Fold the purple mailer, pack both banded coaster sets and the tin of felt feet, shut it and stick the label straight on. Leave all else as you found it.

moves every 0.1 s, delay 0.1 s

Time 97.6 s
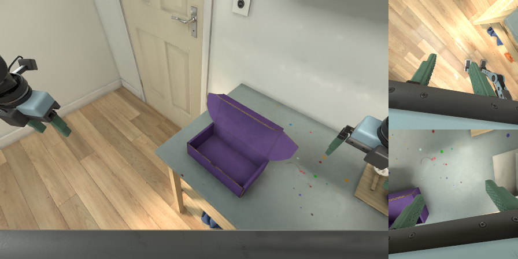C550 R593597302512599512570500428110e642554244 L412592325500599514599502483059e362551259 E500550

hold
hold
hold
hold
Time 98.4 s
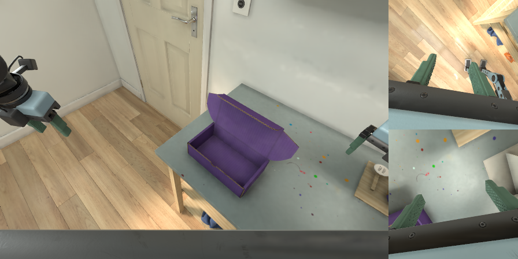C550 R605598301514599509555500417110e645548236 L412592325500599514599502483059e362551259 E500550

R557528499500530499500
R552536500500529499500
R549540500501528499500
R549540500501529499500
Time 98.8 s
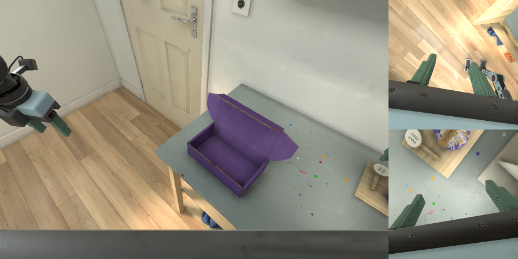C550 R630610301517599502513499401110e646542228 L412592325500599514599502483059e362551259 E500550

R547540500500528500500
R544538500500526500500
R538533500500523499500
R529526500500518499500
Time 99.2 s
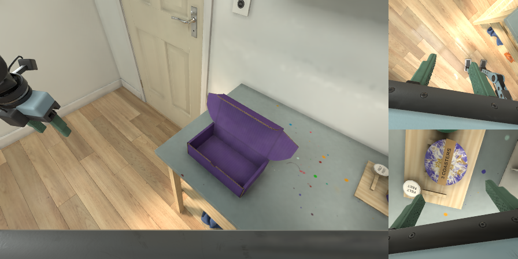C550 R653629300516599494466500406110e646547231 L412592325500599514599502483059e362551259 E500550

R515515500500510500500
R504505501
hold
hold
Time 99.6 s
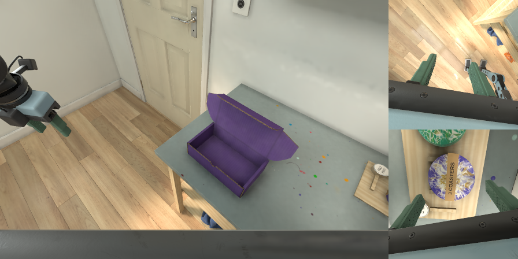C550 R659635300515598492455499411110e645551234 L412592325500599514599502483059e362551259 E500550

hold
hold
R499500500
R498499501
hold
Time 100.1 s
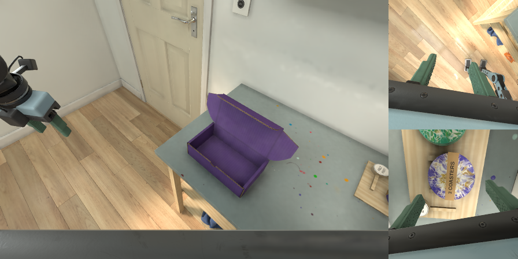C550 R659635301515598492455499411110e645552234 L412592325500599514599502483059e362551259 E500550

hold
hold
R506515498
R512529496
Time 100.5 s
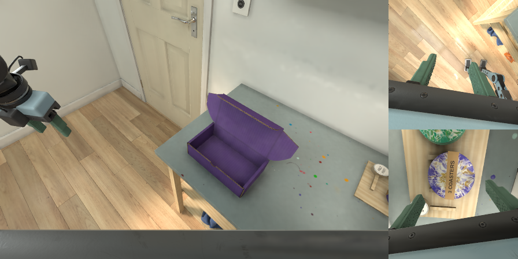C550 R659635301515599492455500411110e645552234 L412592325500599514599502483059e362551259 E500550

R511530496
R506521498
R502512498
hold
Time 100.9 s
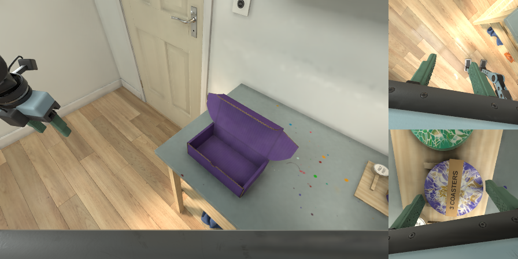C550 R663647299515598491455499411110e644557236 L412592325500599514599502483059e362551259 E500550

hold
R500500501500500500493
hold
R500500500501500500493
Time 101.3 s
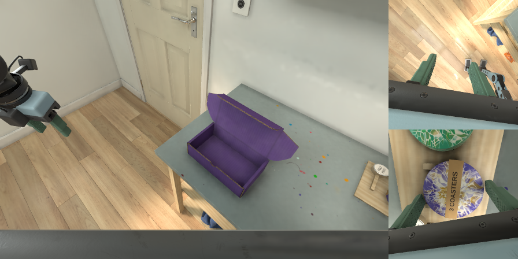C550 R663647299515598492455499411109e644557236 L412592325500599514599502483059e362551259 E500550

R500499500501500500493
hold
R500500500500500500493
R500499500
R500494500
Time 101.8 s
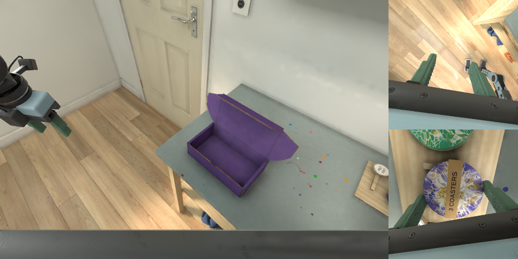C550 R663647299515599493455500411101e644557236 L412592325500599514599502483059e362551259 E500550

R500487500
R497478503
R495473505
R496482504
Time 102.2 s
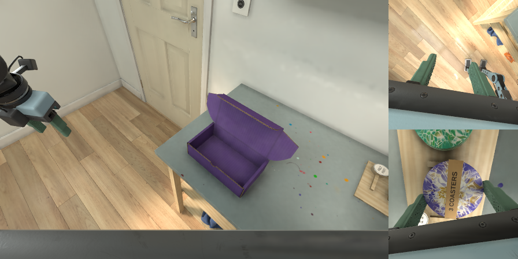C550 R662640300515599493455500411101e644554234 L412592325500599514599502483059e362551259 E500550

R499494501499500500500
hold
hold
hold
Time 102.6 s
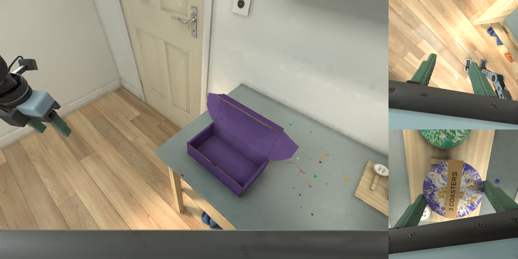C550 R661637301515598492455500411101e645553234 L412592325500599514599502483059e362551259 E500550

hold
R484478502500495499500
R467457504500490499500
R457450505500488499500
R452454505500487500500
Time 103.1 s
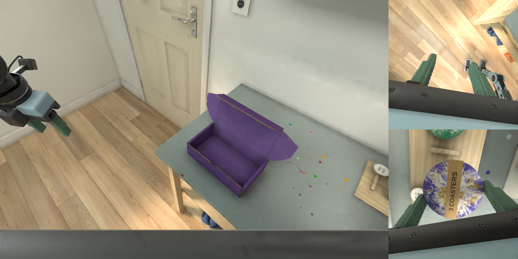C550 R652625302517598494464500407101e645548232 L412592325500599514599502483059e362551259 E500550

R452456506500486500500
R451457506500486499500
R449459505500486499500
R446463504499485500500e497511519
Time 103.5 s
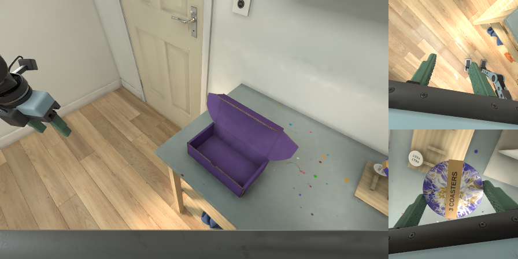C550 R631606304519598498484501401101e646546232 L412592325500599514599502483059e362551259 E500550

R441475502499485500500e494516527
R436488500500486499500e491522533
R435496498500486499500e487525538
R435500497500486500500e483520542
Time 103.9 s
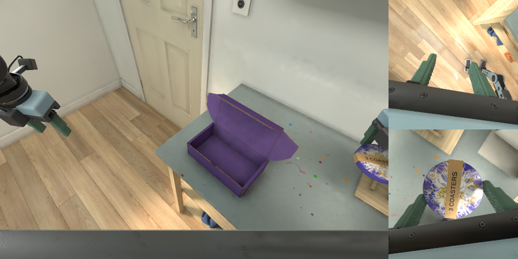C550 R608596305520598502503501400101e643552243 L412592325500599514599502483059e362551259 E500550

R434500497500486500500e479509547
R434500497500486500500e475499551
R434500497500486500500e470492553
R434502499500486500500e464486554
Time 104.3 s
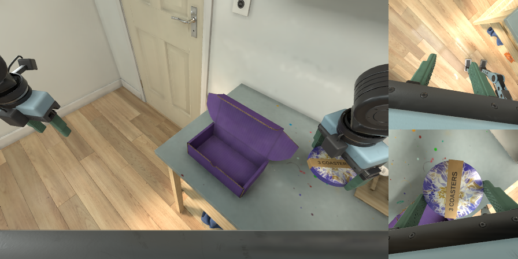C550 R575596303520598507527501404101e634557263 L412592325500599514599502483059e362551259 E500550

R439510509500485500500e461481551
R447522521500485500500e460487543
R458532533500485500500e463503532
R467538541500485500500e467514522
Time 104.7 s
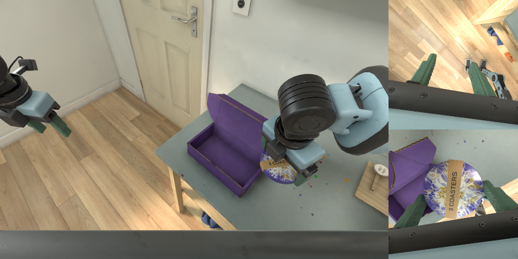C550 R550603309520597512548500412101e617551285 L412592325500599514599502483059e362551259 E500550

R471542543500486500500e469519517
R472543543501486500500e468519515
R475548538500488500500
R481552531500490501500
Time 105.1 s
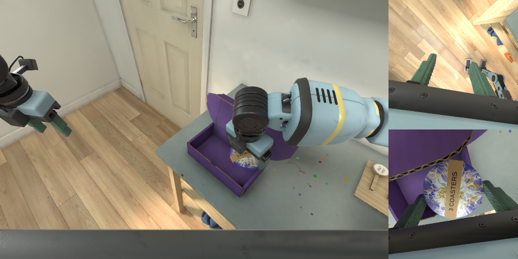C550 R538619325519597515564499423101e602558295 L412592325500599514599502483059e362551259 E500550

R490554519501494501500
R498551507
R501540501
R501529500500500500510
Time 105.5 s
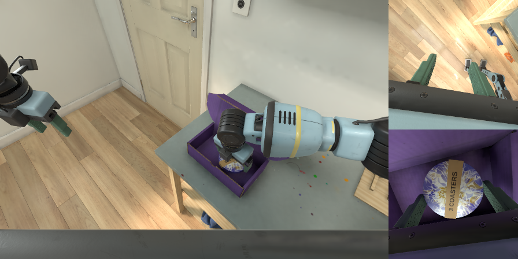C550 R533641334517597517571500430101e593569296 L412593325500599514599502483059e362551259 E500550

R501515500
hold
R501501500
hold
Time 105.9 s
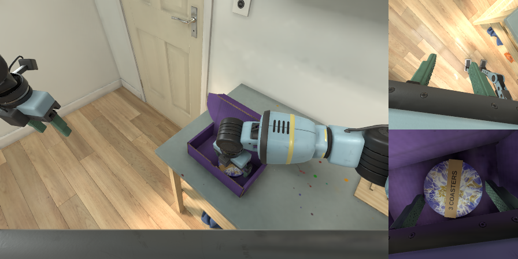C550 R533648334517597517571500430110e591573295 L412592325500599514599502483059e362551259 E500550

hold
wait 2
R497471498500501500500
R496443494500502500500
R502435486500504501500e516470504
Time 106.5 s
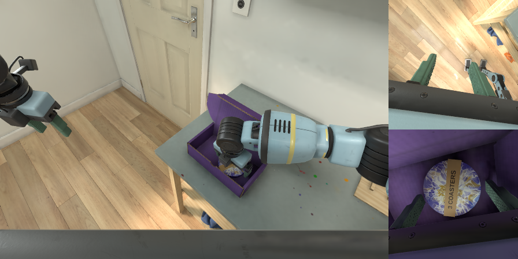C550 R532644333517597517571500429110e592572295 L412593325500599514599502483059e362551259 E500550

R512441477499506501500e523472499
R523447468499507500500e530476492
R531454461500508500500e536480485
R534458458500509501500e537482480
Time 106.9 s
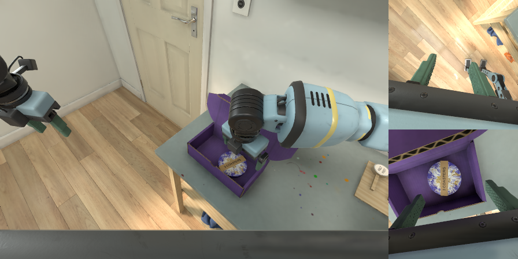C550 R537618324517597516565501424110e602560294 L412592325500599514599502483059e362551259 E500550

R535460459499510501500e537481477
R543464467499510500500
R551472478499510500500
R559484495499510501500
